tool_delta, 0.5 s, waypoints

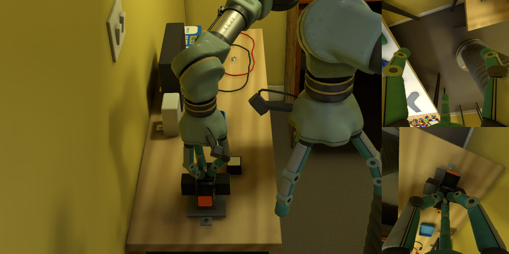R -23 761 863, 0 100 0, -97 0 23, 10, tips 0 -12 147, 10 6 147, -13 7 147. L 147 556 600, 0 100 0, -21 0 98, 142, tips 0 82 147, 71 -41 147, -71 -41 147. Camera 862, -4 60 80, 100 7 0

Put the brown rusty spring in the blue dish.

R499500487500500500490t500505498i496496496m507496497 L500500500500500500500
